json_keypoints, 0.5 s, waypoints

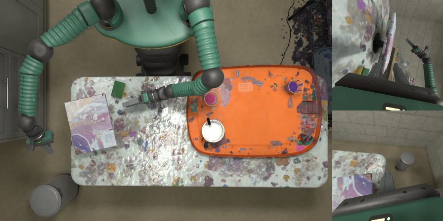R 705 -543 229, 60 -2 -80, 23 -95 20, 0. L 470 -166 127, 26 -95 -16, 1 -17 99, 39. Base. Camera 512 110 1483, -1 -4 -100, 1 100 -4
{"right": {"points": [633.0, -539.7, 324.9, 703.0, -533.1, 227.2, 707.5, -552.2, 231.2]}, "left": {"points": [439.2, -51.6, 146.7, 470.3, -170.9, 156.2, 470.0, -160.9, 97.6]}, "base": [0.0, 0.0, 0.000]}

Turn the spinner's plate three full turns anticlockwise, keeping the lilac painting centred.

{"right": {"points": [632.2, -527.0, 278.6, 702.2, -521.0, 180.8, 706.7, -540.2, 184.9]}, "left": {"points": [481.4, 35.6, 228.3, 504.4, -83.7, 205.9, 506.0, -58.5, 152.0]}}
